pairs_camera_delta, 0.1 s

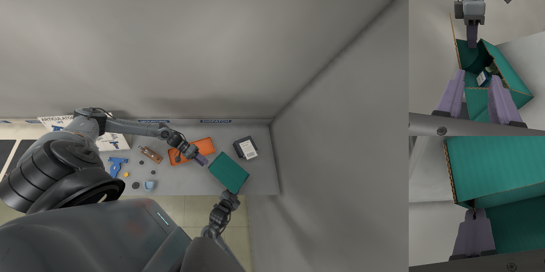R 187 296 793, 58 -41 70, -71 -68 19, 2. L -2 150 777, 76 63 13, -46 39 80, 34. Base. Camera 951, 0 -35 -94

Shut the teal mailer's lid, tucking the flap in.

R: position x=+0 y=+0 z=+0 rotation rx=+0.3 ry=+0.2 rz=+0.0 grip=+1 | L: position x=+3 y=-2 z=-9 rotation rx=-17.0 ry=+4.0 rz=+2.2
